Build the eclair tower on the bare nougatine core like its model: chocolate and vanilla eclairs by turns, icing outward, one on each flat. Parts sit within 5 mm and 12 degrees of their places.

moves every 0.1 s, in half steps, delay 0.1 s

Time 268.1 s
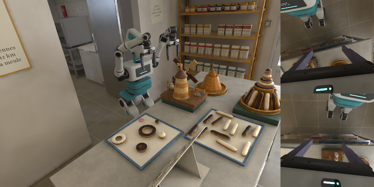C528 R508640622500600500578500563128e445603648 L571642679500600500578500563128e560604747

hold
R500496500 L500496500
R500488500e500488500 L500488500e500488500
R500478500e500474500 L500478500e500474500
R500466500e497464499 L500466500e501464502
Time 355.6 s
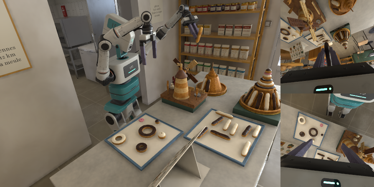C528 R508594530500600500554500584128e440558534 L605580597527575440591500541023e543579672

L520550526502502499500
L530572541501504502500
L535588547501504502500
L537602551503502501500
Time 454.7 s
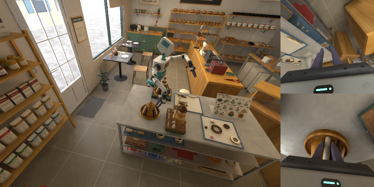C539 R563789525462592488541505409031e552715598 L737748672550578461561500579031e703700774

hold
hold
R510486503
R522468506
R535452513500502498500
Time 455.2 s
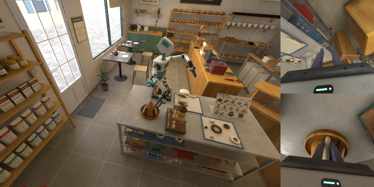C539 R565787526462592488541505409031e552714598 L737748672550578461561500579031e703700774

R548448521499504494507
R577468535502510480500
R602496548505518466500
R614516553510522461500
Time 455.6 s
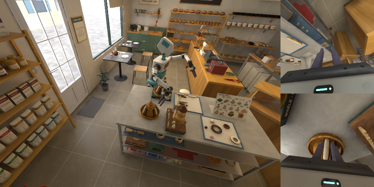C539 R579778532472595490536501407031e552712598 L737748673550578461561500579031e703700774

R616526553512520459500
R618526551512520457500
R618522549510520455500
R620516547508520457500
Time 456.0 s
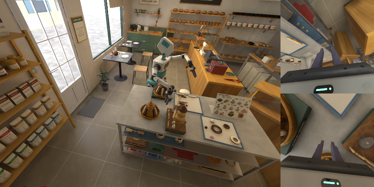C539 R604783543501600500522500402039e551714598 L737748672550578461561500579031e703700774

R622510548508518457500
R622502548506518456500
R620496545504518458500
R620490547504518458500
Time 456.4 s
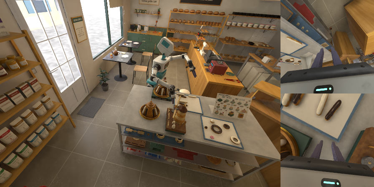C539 R630785553532595502508500400038e550717598 L737748672550578461561500579031e703700774

R620486547502516458500
R616486547500516458500e500500500
R612488545498516460500e506498499
R603498538497514466500e518508496
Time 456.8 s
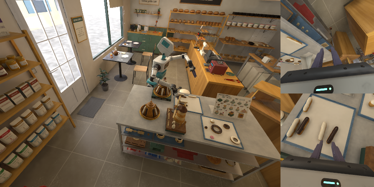C539 R656782563559581497495500400038e550717598 L737748672550578461561500579031e703700774

R588512530498510474500e529512495
R565524518500506482500
R541530508
R518520500498502496500
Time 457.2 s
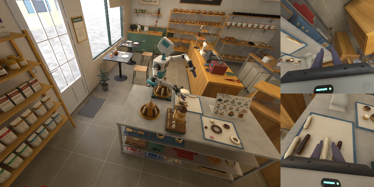C539 R673785569571570492489501401038e557720597 L737748672550578461561500579031e703700774

hold
hold
R500500500
hold
